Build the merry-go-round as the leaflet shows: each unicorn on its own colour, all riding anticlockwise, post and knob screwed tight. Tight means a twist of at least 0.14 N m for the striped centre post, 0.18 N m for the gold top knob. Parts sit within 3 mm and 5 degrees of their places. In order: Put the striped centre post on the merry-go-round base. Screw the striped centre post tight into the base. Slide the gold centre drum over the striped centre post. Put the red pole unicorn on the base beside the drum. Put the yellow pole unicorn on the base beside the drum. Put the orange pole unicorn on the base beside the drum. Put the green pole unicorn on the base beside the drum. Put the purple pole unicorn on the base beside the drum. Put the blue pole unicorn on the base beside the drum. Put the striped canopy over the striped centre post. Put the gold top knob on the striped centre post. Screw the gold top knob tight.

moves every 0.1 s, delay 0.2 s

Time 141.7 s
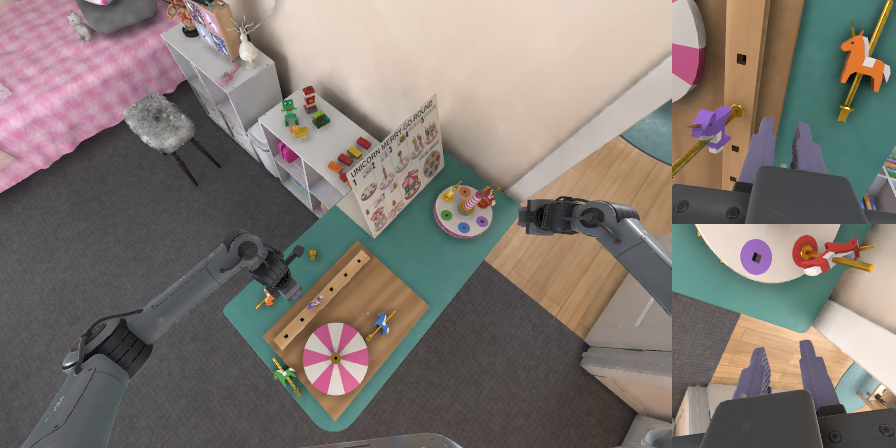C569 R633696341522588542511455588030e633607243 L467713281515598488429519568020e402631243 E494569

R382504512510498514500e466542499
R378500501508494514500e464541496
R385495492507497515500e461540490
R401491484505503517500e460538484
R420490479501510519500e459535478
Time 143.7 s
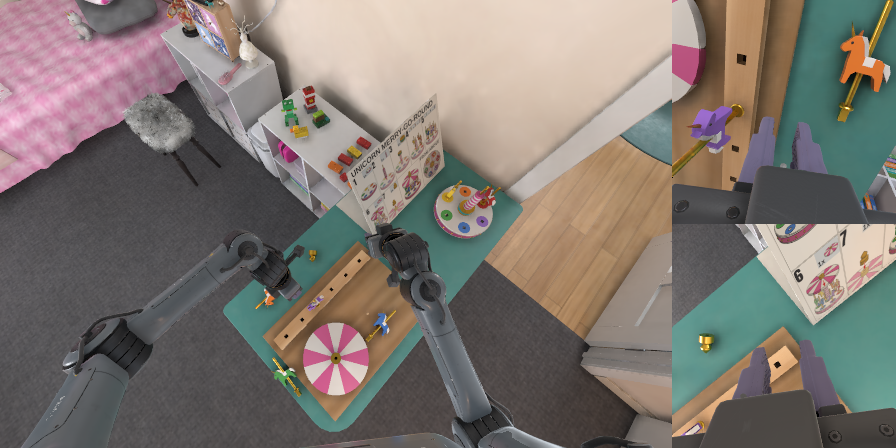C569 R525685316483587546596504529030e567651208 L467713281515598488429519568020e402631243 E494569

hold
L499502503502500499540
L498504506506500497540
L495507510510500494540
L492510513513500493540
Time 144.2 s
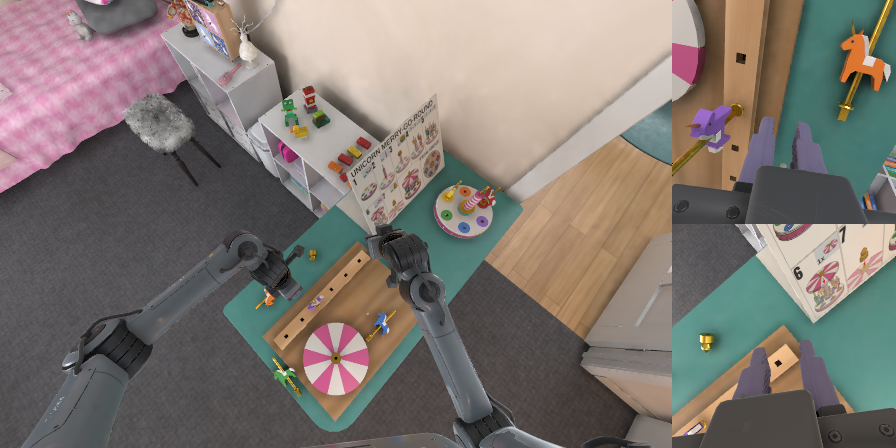C569 R525685316483587546596504529030e567651208 L467714282516598491430518569020e400631241 E494569

L485507512513500496540
L478503507509501501500
L468498499502501509500
L462494492496500514500
L469492493495500513500
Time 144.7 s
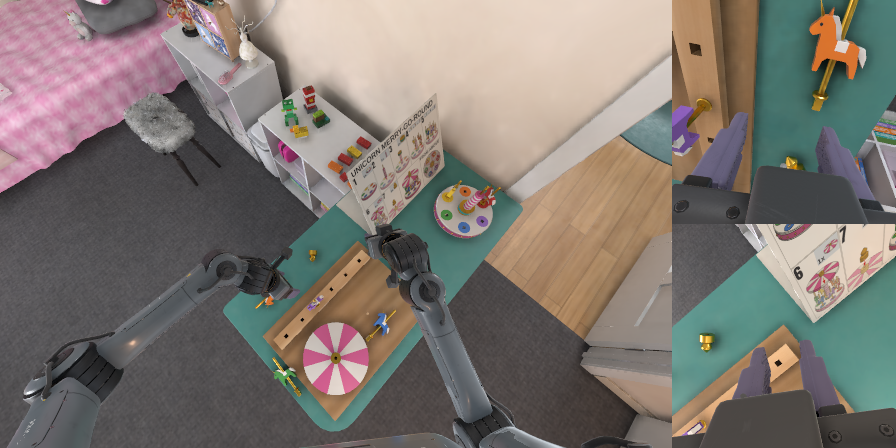C569 R525685316482587546596504529030e567651208 L458717287520598508431508572070e390628233 E494569

L478494494496500510500
L489497497497500506500
hold
hold
hold
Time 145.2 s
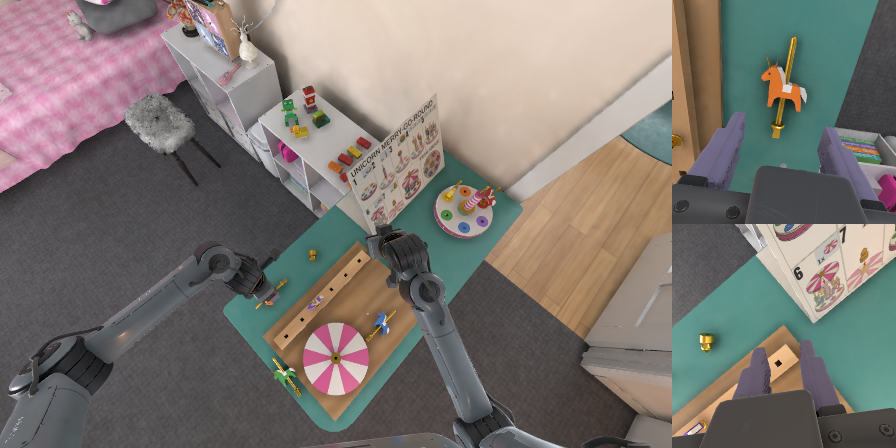C569 R525685316483587546596504529030e568651208 L446714284502600501430501572070e390626236 E494569

L500505499500500499494
L499511499
L498519498501500499500
L498525499
L498527499501499498500
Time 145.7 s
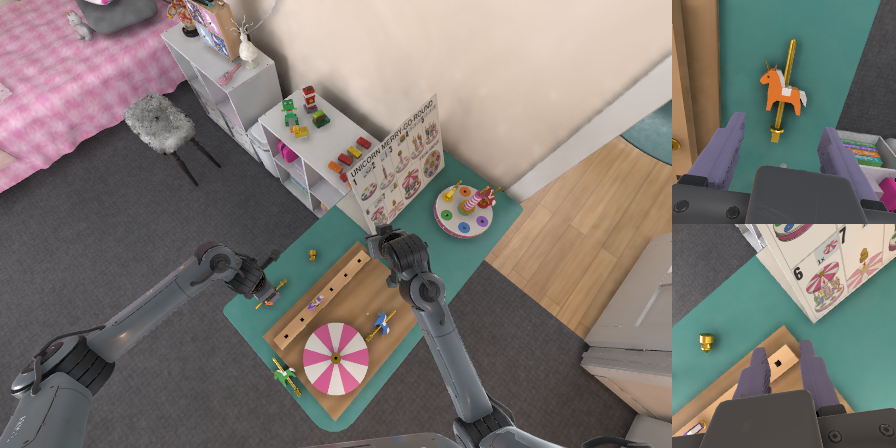C569 R525685316483587546596504529030e568651208 L446718284503600501430501572070e390627235 E494569

L499525500
L500520500501500499500
L501515500
L500510500
L500506500
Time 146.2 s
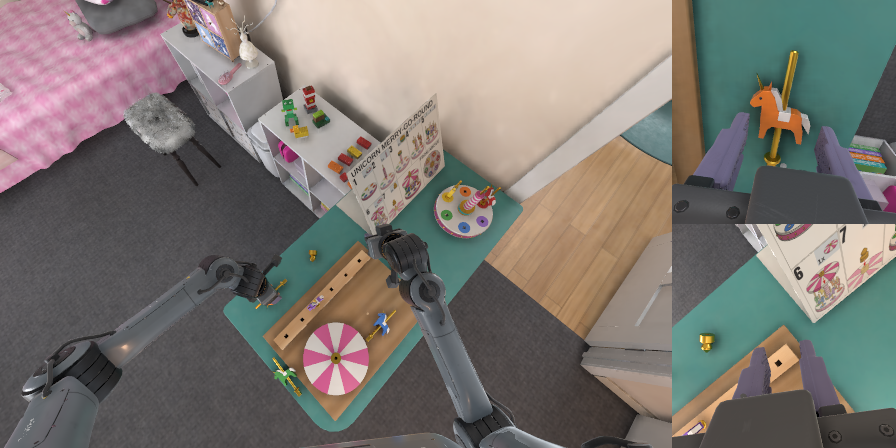C569 R525685316483587546596504529030e568651208 L445731283505600503430502571064e392629233 E494569

hold
hold
L500500500500500500460
L500500500500500500460
L500500500500500500460
hold
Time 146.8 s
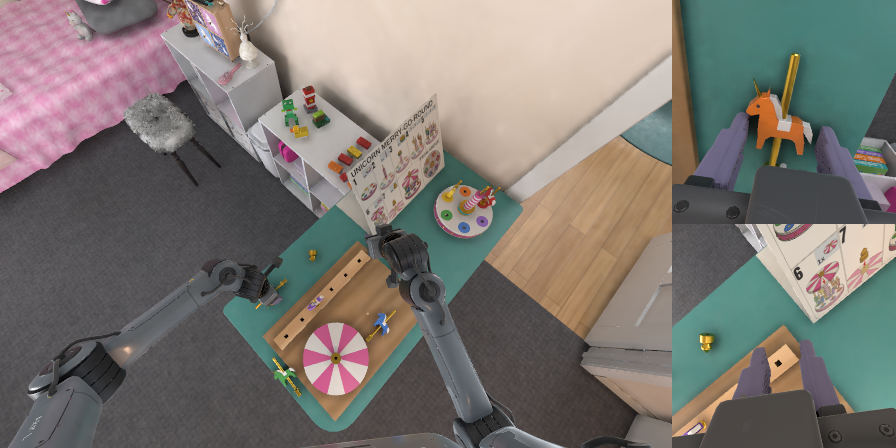C569 R525685316483587546596504529030e568651208 L445733283505600503430502571064e393630233 E494569

L500500501500500500460
L500500500500500500460
L500500500500500500490
L500500500500500500490
L500500500500500500490
hold
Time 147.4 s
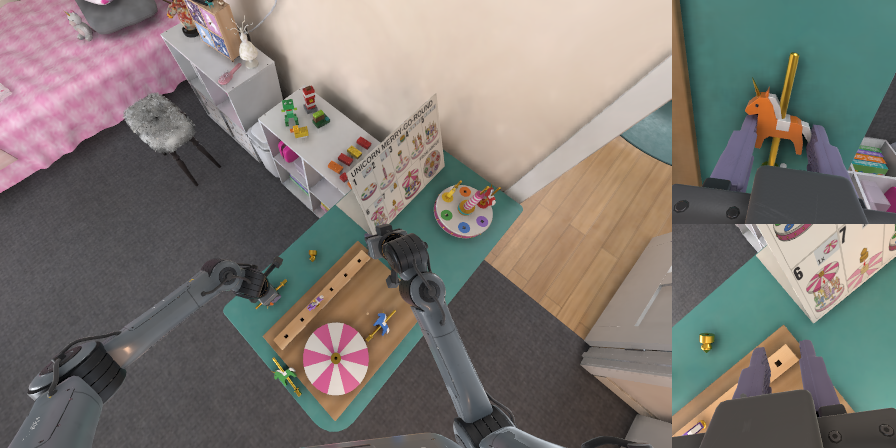C569 R525685316483587546596504529030e568651208 L445733283505600503430502571048e393630233 E494569

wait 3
R496496495500499500510 L501495500
R490492487499498500500 L502488500
R481487477498496499500 L504480500501498499500
R474483469497494499500 L507476499502496497500e491497491
R470480464496492499500 L512477497504491491500
R467478460495492499500 L517480495506485485500
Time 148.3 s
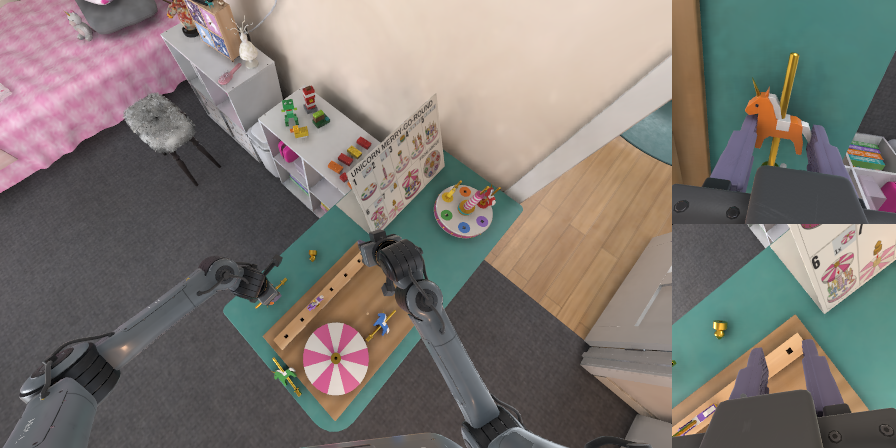C569 R517680307481588543594504534040e574650207 L447725283507600505428502569048e390628232 E494569

R465477459495492501500 L519482494507482480500
R466478460494492503500 L521483494507480477500
R464478459492493504500 L521483493506480475500
R464477459491494505500 L520482494505480474500
R466477462492494505500 L519481495501478474500
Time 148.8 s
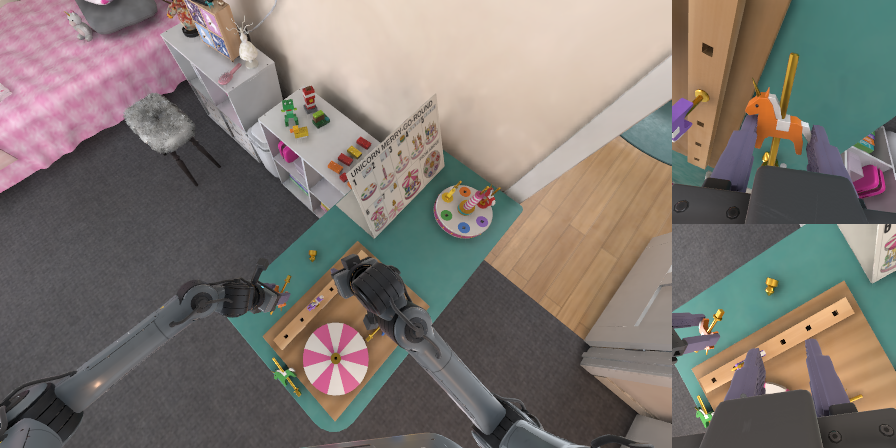C569 R499668284473592530588511547040e574650209 L458715280538590523414525543048e380625214 E494569

R469481465493494504500 L517481494496477474500
R477486474495495503500 L514480495491475474500
R486491483496497502500 L511479496487474474500
R493495492 L511479496483474473500
R498498498 L510479495481475473500
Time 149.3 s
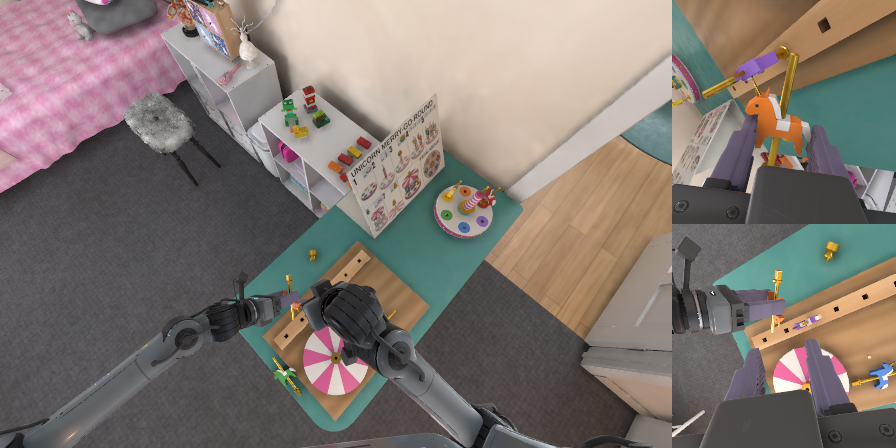C569 R484658268465592516582522553040e564651207 L467703277563566540430571493048e378623199 E494569

L510479495480476472500
L510479495480478471500
L510479495478480471500
L509478496477482471500
L509478495477483470500
